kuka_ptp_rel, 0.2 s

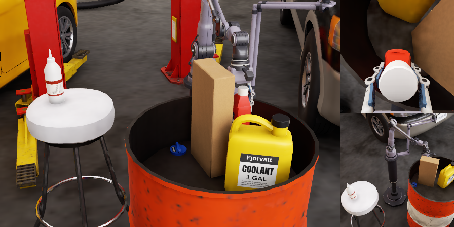R joints -48 8 119 -1 78 3, 299 327 979, 15 14 -98, 71 -71 0, 58. Camera 1566 909 1672, -73 -51 -46, -57 82 0

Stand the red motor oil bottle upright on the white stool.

GRIP(47.6)
